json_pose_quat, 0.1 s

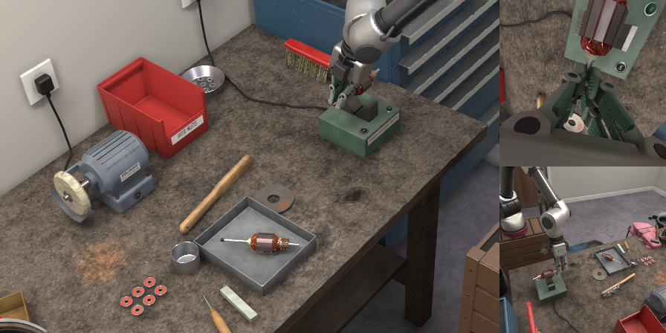R 804 98 957, 28 1 -96, -96 0 -28, 7. Camera -141 1230 2127, 55 -49 -68, -73 -68 -11
{"arm": {"position": [0.804, 0.098, 0.957], "rotation": [0.106, -0.699, 0.700, -0.096], "gripper": 0.007}}

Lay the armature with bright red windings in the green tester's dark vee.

{"arm": {"position": [0.804, 0.098, 0.953], "rotation": [0.101, -0.700, 0.700, -0.099], "gripper": 0.000}}
